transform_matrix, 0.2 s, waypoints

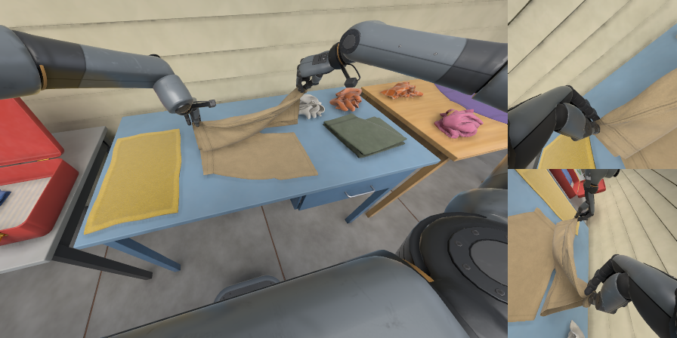R 664 -339 1095, 46 -14 -88, 47 88 10, 0, tips 10 43 121, 24 48 123, 6 45 63, -14 43 56. L 710 59 990, 15 0 -99, -99 -2 -15, 0, tips 17 -41 124, 24 -57 126, 6 -58 125, -13 -49 121. Base. Head -14 52. Camera 123 -19 1391, 60 -15 -78, -25 -97 0
right matrix: -0.756 0.468 0.458 0.664 0.458 0.878 -0.141 -0.339 -0.468 0.103 -0.878 1.095; gripper: 0.000; thumb: 0.010 0.043 0.121; index: 0.024 0.048 0.123; middle: 0.006 0.045 0.063; ring: -0.014 0.043 0.056
left matrix: 0.016 -0.988 0.152 0.710 -1.000 -0.016 -0.002 0.059 0.004 -0.152 -0.988 0.990; gripper: 0.000; thumb: 0.017 -0.041 0.124; index: 0.024 -0.057 0.126; middle: 0.006 -0.058 0.125; ring: -0.013 -0.049 0.121
base: 0.000 0.000 0.000
head: -0.250 0.901

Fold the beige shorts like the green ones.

right matrix: -0.703 0.490 0.515 0.701 0.469 0.864 -0.182 -0.340 -0.534 0.114 -0.838 1.107; thumb: 0.020 0.065 0.111; index: 0.022 0.028 0.110; ring: -0.013 0.042 0.057
left matrix: 0.007 -0.987 0.160 0.731 -1.000 -0.008 -0.005 0.060 0.006 -0.160 -0.987 0.995; thumb: 0.021 -0.071 0.109; index: 0.022 -0.037 0.117; middle: 0.006 -0.046 0.120
